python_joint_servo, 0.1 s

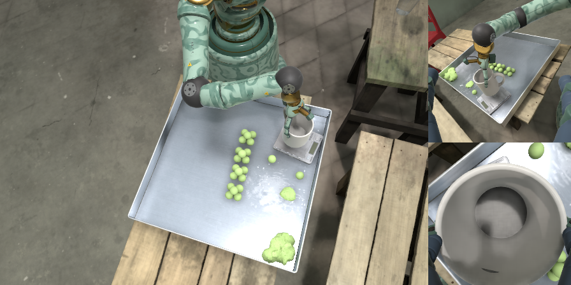R joints 82 32 -59 104 55 -96 136, 522 -80 143, 36 8 -93, 21 -98 0, 72, tips 0 -42 97, 0 42 97. L joints 77 42 2 99 126 -100 46, 406 183 411, -1 -96 -28, -94 10 -33, 83, tips 0 50 96, 0 -49 97. Torso joints 61. Camera 801 -388 982, -39 8 -92, 45 89 -11
right.servo_j([1.440, 0.563, -1.022, 1.815, 0.958, -1.669, 2.376])
right.gripper.move(0.072)
right.move_thumb(0.000, -0.042, 0.097)
right.move_index(0.000, 0.042, 0.097)
left.servo_j([1.348, 0.737, 0.035, 1.736, 2.195, -1.752, 0.802])
left.gripper.move(0.083)
left.move_thumb(0.000, 0.050, 0.096)
left.move_index(0.000, -0.049, 0.097)
torso.move(0.061)

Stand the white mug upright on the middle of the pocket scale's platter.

right.servo_j([1.434, 0.545, -1.060, 1.800, 0.936, -1.639, 2.394])
right.gripper.move(0.057)
right.move_thumb(0.000, -0.006, 0.094)
right.move_index(0.000, -0.010, 0.085)
left.servo_j([1.344, 0.737, 0.036, 1.737, 2.194, -1.752, 0.800])
torso.move(0.062)
